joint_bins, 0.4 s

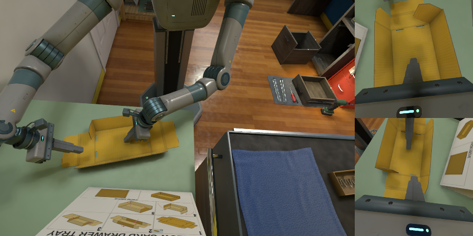R joints 36 55 -19 70 -93 101 -92, 573 -518 875, -1 51 -86, 100 1 0, 0. L joints 46 -16 -64 67 -134 72 -23, 528 -340 799, 2 -51 -86, -100 -2 -2, 0. Torso joints 740. Base. Camera 872 -250 1583, -47 18 -87, 21 97 9

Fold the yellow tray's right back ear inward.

171 102 104 49 108 123 87 0 128 128 128 129 128 128 129 0 128 128 128 128
